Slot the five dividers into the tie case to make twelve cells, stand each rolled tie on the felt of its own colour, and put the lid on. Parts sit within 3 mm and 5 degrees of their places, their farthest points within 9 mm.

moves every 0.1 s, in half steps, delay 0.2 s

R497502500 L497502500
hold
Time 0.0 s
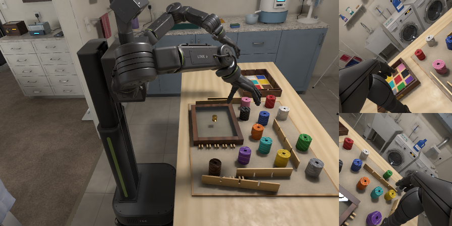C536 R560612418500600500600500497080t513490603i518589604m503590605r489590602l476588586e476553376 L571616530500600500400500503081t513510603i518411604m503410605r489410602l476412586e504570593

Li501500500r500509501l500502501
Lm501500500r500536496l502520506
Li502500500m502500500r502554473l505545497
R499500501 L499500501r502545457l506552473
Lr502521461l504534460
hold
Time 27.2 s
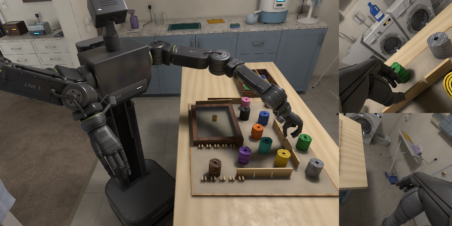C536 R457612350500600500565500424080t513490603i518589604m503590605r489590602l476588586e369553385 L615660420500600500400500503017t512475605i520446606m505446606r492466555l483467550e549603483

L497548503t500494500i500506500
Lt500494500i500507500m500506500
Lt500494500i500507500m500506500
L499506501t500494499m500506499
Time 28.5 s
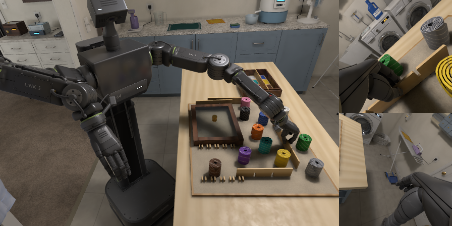C536 R457612350500600500565500424080t513490603i518589604m503590605r489590602l476588586e369553385 L614669420500600500400500503000t512467605i521454606m506454605r492467552l483467547e548606481

L500430503
L500410503
L498400504i498507497m499506497r500499498l500499499
L499410501
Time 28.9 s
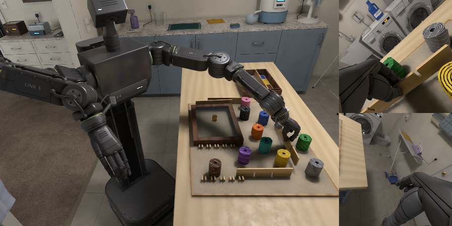C536 R457612350500600500565500424080t513490603i518589604m503590605r489590602l476588586e369553385 L614662420500600500400500503000t512467605i521455606m506454605r492467550l482467545e549602483

L499428501
L499454501
Lr499499499l500499499
hold
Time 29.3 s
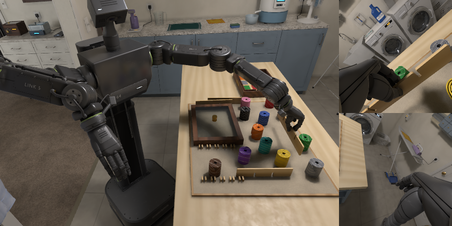C536 R457612350500600500565500424080t513490603i518589604m503590605r489590602l476588586e369553385 L614649420500600500400500503000t512467605i521455606m505454605r492466548l482466544e550596485

hold
hold
hold
L498500518r500499499
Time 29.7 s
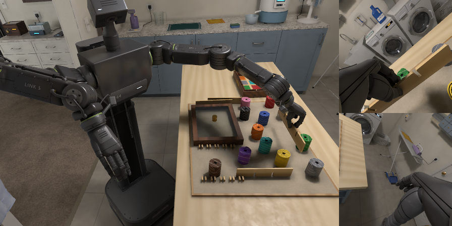C536 R457612350500600500565500424080t513490603i518589604m503590605r489590602l476588586e369553385 L614647420500600500400500503000t512467605i521455606m505454605r491465548l482465543e550596485

L499500537
L500500568e520488572
L501502595e522486600
L501502622501498499500e518484625
L501502639
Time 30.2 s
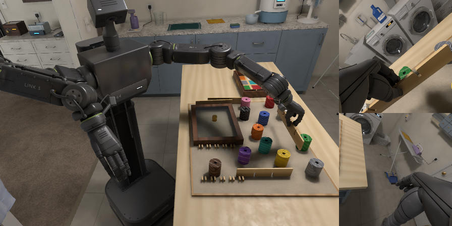C536 R457612350500600500565500424080t513490603i518589604m503590605r489590602l476588586e369553385 L615647425500600500400500503000t512467605i521455606m505454605r491464547l482465543e553595494

L500500650
L500500656503498500500
L500500658
L501500657503498500500
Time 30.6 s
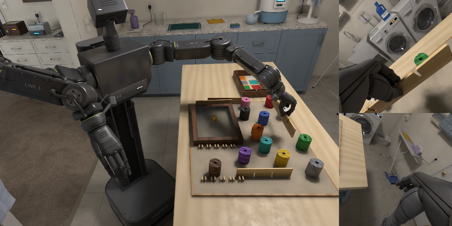C536 R457612350500600500565500424080t513490603i518589604m503590605r489590602l476588586e369553385 L615647445501600500400501502000t512467605i521455606m505454605r491464547l482465543e554594515

L501500657
L500500656501498499500
L501500657
L501500657503498500500
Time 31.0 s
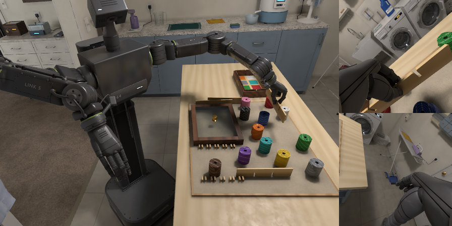C536 R457612350500600500565500424080t513490603i518589604m503590605r489590602l476588586e369553385 L616647466501600501400501502000t512467605i521455606m505454605r491464547l482465543e552595530

L501500657503498500500
L500502656503498500500
L500502656t503488496
L500502656501496499500
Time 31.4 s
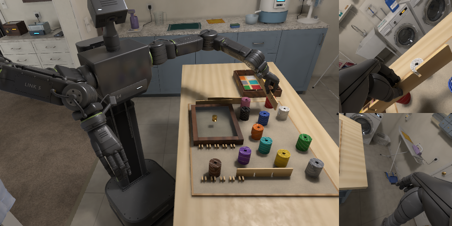C536 R457612350500600500565500424080t513490603i518589604m503590605r489590602l476588586e369553385 L616647492502600502400502501000t512467605i521455606m505454605r491464547l482465543e542597552

L500500656e435518574
L501500657503496497500e434522567
L500500656
L500502656
